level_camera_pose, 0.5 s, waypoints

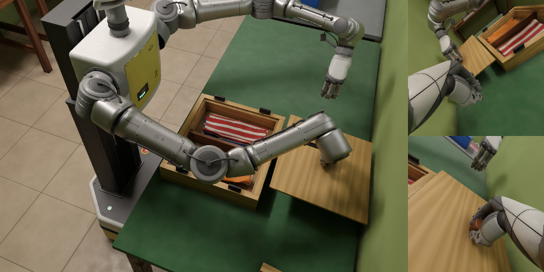R 420 947 673, 3 100 0, 58 -2 81, 14, tips 16 36 133, 27 65 135, 7 69 136, -11 63 131. L 473 906 960, 0 100 0, 35 0 94, 4, tips 17 -40 134, 25 -61 135, 7 -61 135, -11 -61 131. Base. Camera 1064, 1 77 63, 100 -1 0
R605737418503600500558498581014t500500500i500500500m500500500r500500500 L618727490500600500535500594004t500500500i500500500m500500500r500500500 B500500500

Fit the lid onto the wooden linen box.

R602730419511599502557492582001t501530487i495481492m499484493r500501500 L618726490500600500535500594004t500501500r500499500
